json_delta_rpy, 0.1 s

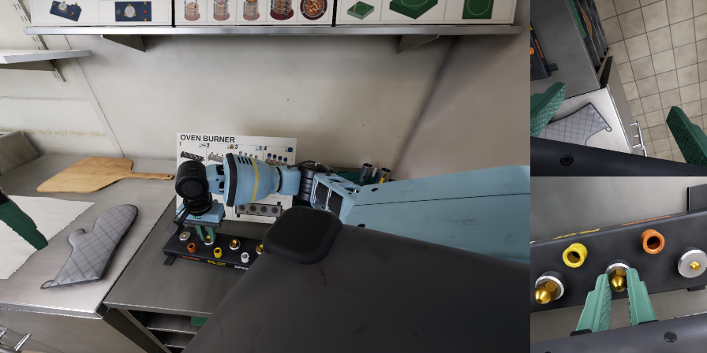R 457 -264 65, 0 0 -100, 89 45 0, 18. L 431 31 340, 0 0 -100, 0 100 0, 110. Base. Head -55 36. Camera 118 -71 539, 46 -66 -59, -82 -57 0

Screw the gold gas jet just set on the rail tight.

{"right": {"position": {"x": -0.5, "y": 0.9, "z": 1.0}, "rotation": {"roll": 0.0, "pitch": 0.0, "yaw": 2.4}, "grip": 0.00}}
